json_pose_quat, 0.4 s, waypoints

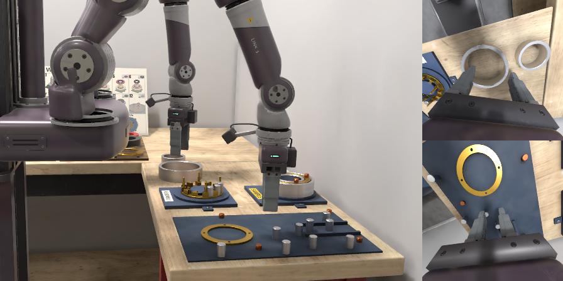R 426 -253 73, 0 1 -100, 23 97 1, 29. L 309 236 80, 0 0 -100, 41 91 0, 73. Base. Camera 108 -1194 390, 20 96 -19, 98 -19 4
{"right": {"position": [0.426, -0.253, 0.073], "rotation": [0.001, 0.114, 0.993, 0.004], "gripper": 0.029}, "left": {"position": [0.309, 0.236, 0.080], "rotation": [0.000, -0.209, -0.978, 0.001], "gripper": 0.073}, "base": [0.000, 0.000, 0.000]}

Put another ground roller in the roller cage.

{"right": {"position": [0.435, -0.279, 0.051], "rotation": [0.003, 0.128, 0.992, -0.001]}}
